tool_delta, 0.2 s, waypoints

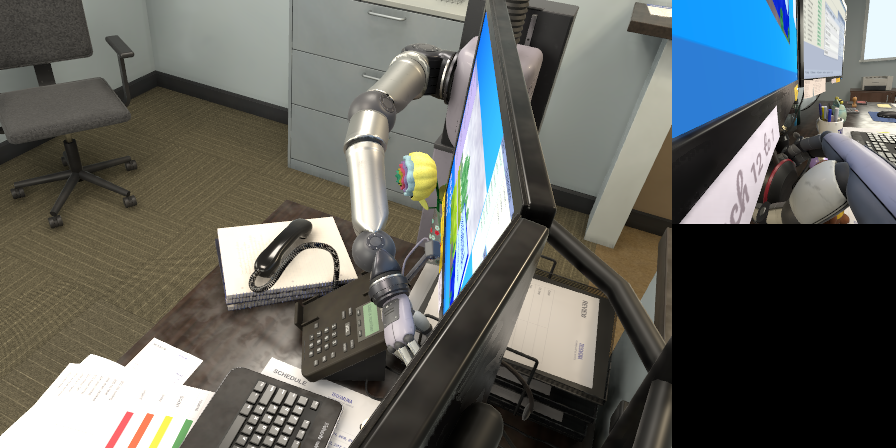R 190 651 527, 71 58 -40, -39 -15 -91, 45, tips 13 10 105, 19 69 105, 5 67 105, -8 36 47. Camera 795, 4 61 79, 100 -6 0

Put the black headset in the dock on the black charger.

R490496506498502498486t503536489i497481496m500481494r500499500
